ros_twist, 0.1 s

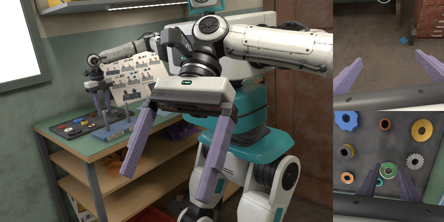R 209 -634 41, 0 0 -100, -99 -11 0, 41. L 511 319 211, 69 20 -69, 29 -96 0, 128. Base. Camera 687 615 429, -53 -78 -31, -79 59 -14

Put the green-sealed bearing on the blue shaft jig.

right_twist: {linear: {x: 0.021, y: 0.042, z: 0.174}, angular: {x: 0.00, y: 0.00, z: 0.00}}
right_gripper: {position: 0.036}
left_twist: {linear: {x: 0.000, y: 0.000, z: 0.000}, angular: {x: 0.00, y: 0.00, z: 0.00}}
left_gripper: {position: 0.128}
cmd_vel: {linear: {x: 0.000, y: 0.000}, angular: {z: 0.00}}
